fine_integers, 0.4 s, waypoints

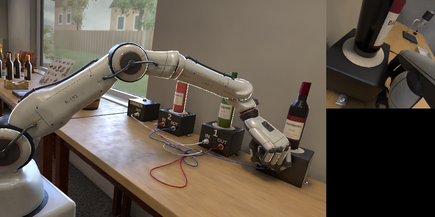R 666 -511 29, 16 -4 -99, -23 -97 0, 0, tips 19 54 153, 26 82 157, 9 64 88, -14 60 79, -31 60 72. Base. Camera -135 -574 348, 81 55 -21, 58 -80 13
66605,-51077,2862,30900,-3579,2611,0,1851,5428,15345,2553,8199,15686,918,6408,8850,-1403,6028,7932,-3124,5980,7189,0,0,0

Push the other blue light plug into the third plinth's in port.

66801,-50954,2803,30912,-3460,2520,282,1850,5074,15330,2542,8545,15657,921,6410,8841,-1420,6058,7895,-3072,5977,7189,8,-2,1
